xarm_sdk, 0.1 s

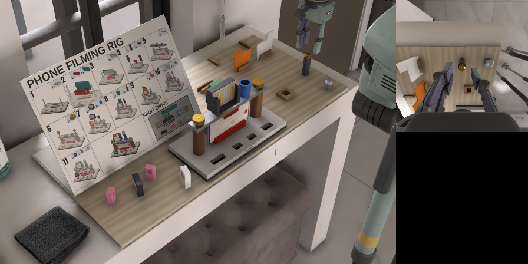R 594 -193 120, 0 0 -100, -100 -3 0, 40. Base. Camera -235 953 1039, 56 -48 -68, -65 -76 0
arm.set_servo_cartesian([593.7, -192.9, 119.8, 179.9, 0.2, -88.3])
arm.set_gripper_position(280)
base.move(0.0, 0.0, 0.0)

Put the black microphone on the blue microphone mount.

arm.set_servo_cartesian([593.7, -192.9, 117.9, 179.9, 0.2, -88.3])
base.move(-0.1, 0.0, 0.0)
